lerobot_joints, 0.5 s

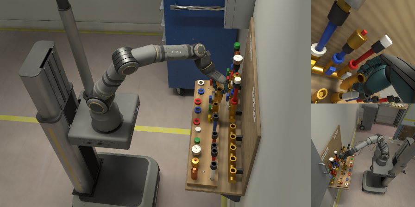R joints 7 26 38 91 -60 56 83, 564 127 217, 6 -3 -100, 89 -45 6, 19, tips 13 22 105, 20 54 106, 6 53 105. Torso joints 452. Base. Camera 516 -925 1348, -15 64 -76, 99 15 -7
{"j1.pos": 6.9, "j2.pos": 25.9, "j3.pos": 38.4, "j4.pos": 90.6, "j5.pos": -60.5, "j6.pos": 56.2, "j7.pos": 82.5, "grip.pos": 23, "thumb_x.pos": 12.8, "thumb_y.pos": 22.1, "thumb_z.pos": 104.8, "index_x.pos": 20.2, "index_y.pos": 53.9, "index_z.pos": 105.7, "middle_x.pos": 5.7, "middle_y.pos": 52.8, "middle_z.pos": 104.9, "t1.pos": 452.0, "forward.pos": 0.0, "left.pos": 0.0, "turn_left.pos": 0.0}

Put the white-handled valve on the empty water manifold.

{"j1.pos": 23.6, "j2.pos": 22.7, "j3.pos": 35.4, "j4.pos": 91.7, "j5.pos": -52.1, "j6.pos": 44.2, "j7.pos": 63.3, "grip.pos": 5, "thumb_x.pos": 15.1, "thumb_y.pos": 37.3, "thumb_z.pos": 100.7, "index_x.pos": 19.0, "index_y.pos": 45.5, "index_z.pos": 103.7, "middle_x.pos": 5.4, "middle_y.pos": 47.3, "middle_z.pos": 102.8, "t1.pos": 452.0, "forward.pos": 0.1, "left.pos": -0.2, "turn_left.pos": 0.0}
